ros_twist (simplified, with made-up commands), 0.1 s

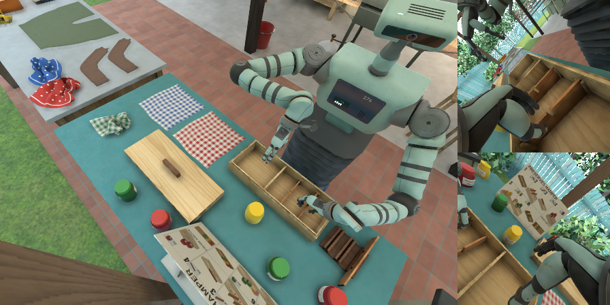R 456 -105 980, 0 0 -100, 100 0 0, 81, tips 13 -10 103, 18 89 104, 3 90 105. L 477 110 842, -1 -7 -100, 3 100 -7, 27, tips 12 -19 104, 18 -59 105, 3 -59 106. Base. Camera 934 40 1646, -44 -33 -83, -68 73 7

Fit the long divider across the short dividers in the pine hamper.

right_twist: {linear: {x: 0.000, y: 0.000, z: 0.000}, angular: {x: 0.00, y: 0.00, z: 0.00}}
right_gripper: {position: 0.081}
right_thumb: {thumb_x: 0.000, thumb_y: 0.000, thumb_z: 0.000}
right_index: {index_x: 0.000, index_y: 0.000, index_z: 0.000}
right_middle: {middle_x: 0.000, middle_y: 0.000, middle_z: 0.000}
left_twist: {linear: {x: 0.005, y: 0.039, z: 0.100}, angular: {x: 0.00, y: 0.00, z: 0.00}}
left_gripper: {position: 0.027}
left_thumb: {thumb_x: 0.000, thumb_y: 0.000, thumb_z: 0.000}
left_index: {index_x: 0.000, index_y: 0.000, index_z: 0.000}
left_middle: {middle_x: 0.000, middle_y: 0.000, middle_z: 0.000}
cmd_vel: {linear: {x: 0.000, y: 0.000}, angular: {z: 0.00}}
